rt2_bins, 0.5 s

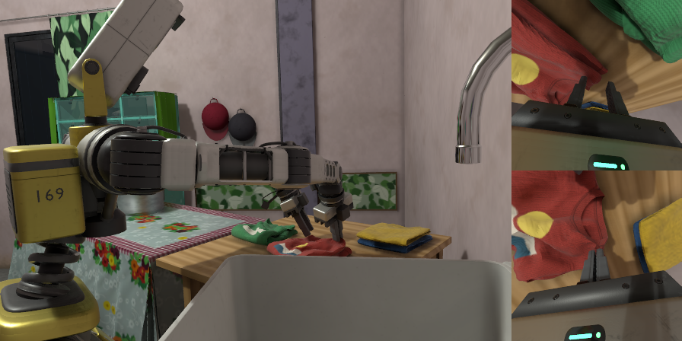R 661 -48 61, 34 20 -92, 94 1 35, 2. L 683 105 44, 32 -30 -90, 80 60 9, 36. Base. Camera -169 -877 400, 56 82 -12, 82 -56 -5

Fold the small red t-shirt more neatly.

0 128 128 128 128 128 128 255 128 128 118 128 128 128 172 128 128 128
